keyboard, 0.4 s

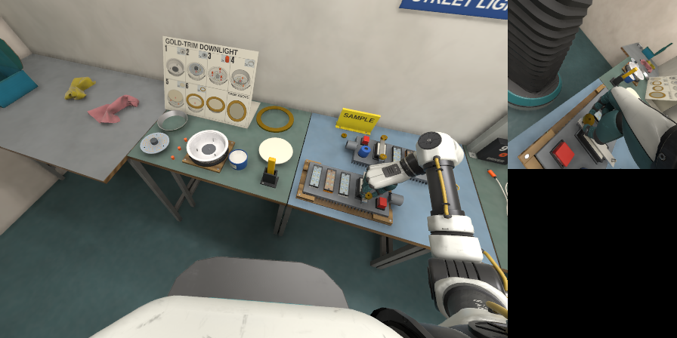R 377 611 323, 0 100 1, -100 0 -2, 10, tips 15 30 124, 15 64 126, 7 45 63, -10 42 56, -22 41 51. Base. Camera 709, 0 82 57, 100 0 0

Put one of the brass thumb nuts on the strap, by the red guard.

> d2 f7 w2 k1 x10
